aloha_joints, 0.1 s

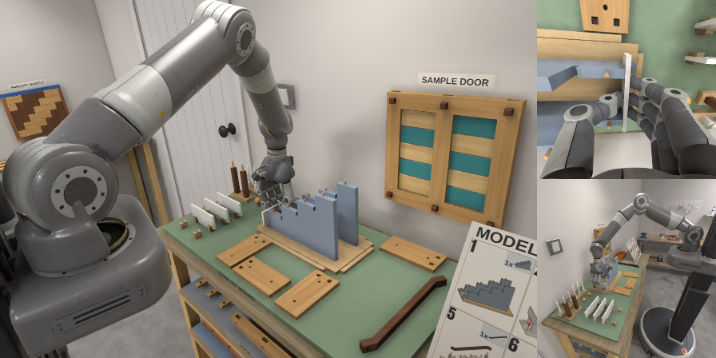R joints -18 60 20 81 -30 46 -71, 599 356 91, -2 10 -99, -19 98 10, 1, tips 0 -15 175, 30 10 178, 0 10 178, -30 10 178. Torso joints 881. Base. Camera 93 -557 647, 43 81 -41, 86 -50 -11
[-0.314, 1.044, 0.346, 1.422, -0.528, 0.806, -1.235, 0.01, 0.000, -0.015, 0.175, 0.030, 0.010, 0.178, 0.000, 0.010, 0.178, -0.030, 0.010, 0.178, 0.881, 0.000, 0.000, 0.000]

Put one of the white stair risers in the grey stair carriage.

[-0.313, 1.044, 0.347, 1.423, -0.528, 0.806, -1.237, 0.01, 0.000, -0.015, 0.175, 0.030, 0.011, 0.178, 0.000, 0.011, 0.178, -0.030, 0.011, 0.178, 0.881, 0.000, 0.000, 0.000]
